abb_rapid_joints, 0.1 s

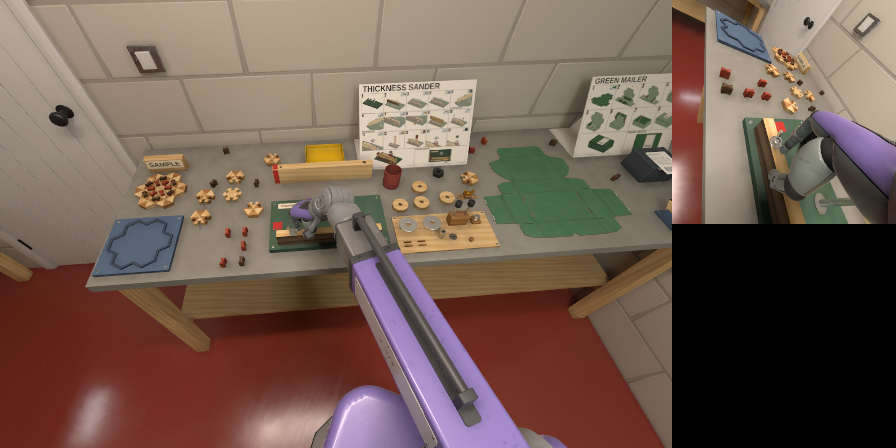R joints -40 83 74 22 -52 -39, 498 463 91, 0 0 -100, 34 94 0, 10, tips 15 27 122, 15 68 123, 7 36 87, -9 31 78, -18 32 70. Torso joints 697. Base. Camera 26 197 829, 57 20 -80, 33 -94 0
MoveAbsJ [-39.8,83.4,74.5,22.4,-52.5,-39.2], vmax, fine, tool0;
g_MoveTo 10.3;
Set_thumb [14.6,26.7,122.3];
Set_index [14.9,68.1,122.6];
Set_middle [6.6,36.1,86.6];
Set_ring [-8.6,31.3,78.2];
Set_little [-18.4,32.4,70.3];
Set_torso [697.2];
Set_base [0.0,0.0,0.0];

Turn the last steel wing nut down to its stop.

MoveAbsJ [-37.9,84.1,93.2,29.1,-59.2,-53.7], vmax, fine, tool0;
g_MoveTo 9.3;
Set_index [15.2,66.2,121.7];
Set_middle [6.6,36.0,86.6];
Set_ring [-8.6,30.7,77.5];
Set_little [-18.0,32.8,70.4];
Set_base [-0.1,0.2,0.0];
